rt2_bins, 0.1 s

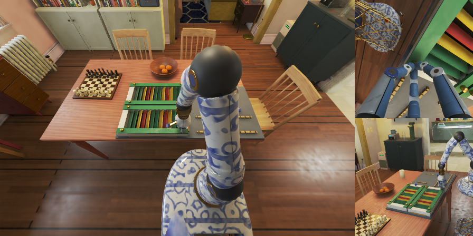R 374 120 92, 1 0 -100, 100 -1 1, 1, tips 0 -6 148, 8 5 148, -9 5 148. Base. Head 0 57. Camera 9 151 784, 54 0 -84, 0 -100 0

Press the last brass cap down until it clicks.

0 128 127 125 128 128 128 255 128 136 123 118 122 121 138 122 122 128 128 128 128 128
